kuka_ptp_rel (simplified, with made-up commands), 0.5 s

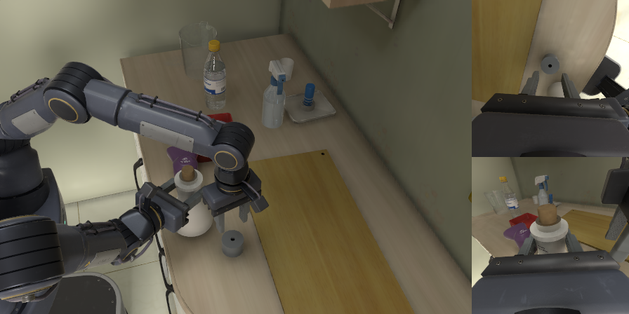R joints 9 39 23 128 -33 -45 -19, 496 16 120, 68 71 -17, 72 -69 0, 54. L joints -41 66 -28 44 8 82 138, 575 -78 100, 0 0 -100, -92 -39 0, 46. Torso joints 397. Base. Camera 490 -688 918, 10 70 -71, 99 -13 2

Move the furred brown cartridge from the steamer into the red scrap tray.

R: GRIP(43.7)
L: PTP_REL {A1 -4.04, A2 -13.99, A3 -1.42, A4 8.76, A5 -2.76, A6 5.50, A7 -3.88}
L: GRIP(45.1)
